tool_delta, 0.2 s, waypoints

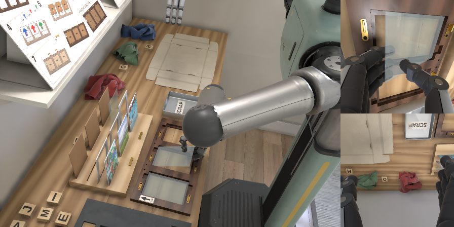R 67 555 1195, 0 100 0, -15 0 -99, 126, tips 0 -75 145, 23 74 147, 0 74 147, -23 74 147. L 140 903 766, -34 94 8, -91 -35 23, 8, tips 0 13 144, 23 -13 147, 0 -13 147, -23 -13 146. Base. Camera 963, 5 68 73, 100 -8 0

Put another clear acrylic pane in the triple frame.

R499500500 L502485510500500500528t500516500i500489499m500489499r500488500 B500501500
